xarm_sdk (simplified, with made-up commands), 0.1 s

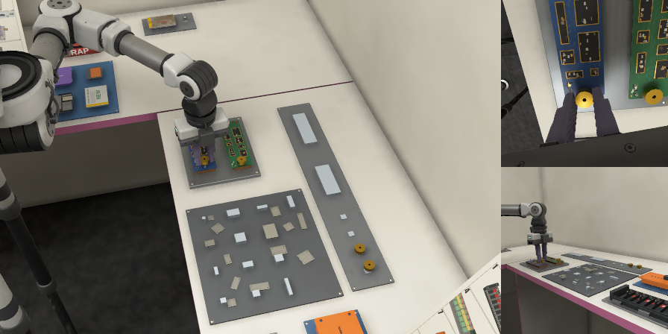R 582 74 47, 0 0 -100, 100 6 0, 20. Base. Camera 389 -861 1018, 21 65 -73, 95 -31 0
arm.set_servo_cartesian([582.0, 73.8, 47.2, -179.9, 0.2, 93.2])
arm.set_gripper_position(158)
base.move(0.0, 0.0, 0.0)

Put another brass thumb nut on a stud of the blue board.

arm.set_servo_cartesian([582.0, 73.8, 42.2, -180.0, 0.2, 93.2])
arm.set_gripper_position(0)
